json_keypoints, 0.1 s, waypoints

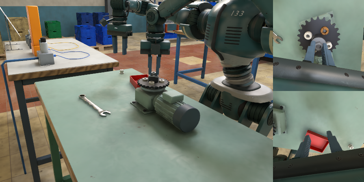R 439 -294 192, 0 0 -100, 42 -91 0, 44. L 399 -69 149, 1 0 -100, -86 50 -1, 18. Base. Camera 885 651 405, -46 -81 -37, -87 49 1
{"right": {"points": [438.3, -293.4, 311.8, 425.6, -264.8, 191.7, 452.1, -322.5, 191.9]}, "left": {"points": [397.1, -68.5, 268.6, 382.2, -59.1, 148.4, 415.1, -78.2, 148.8]}, "base": [0.0, 0.0, 0.000]}

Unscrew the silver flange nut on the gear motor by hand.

{"right": {"points": [437.6, -292.8, 312.5, 425.3, -264.1, 192.4, 451.6, -321.9, 192.7]}, "left": {"points": [397.1, -68.8, 270.1, 376.9, -61.3, 149.7, 420.9, -78.0, 150.5]}, "base": [-0.7, -0.3, 0.000]}
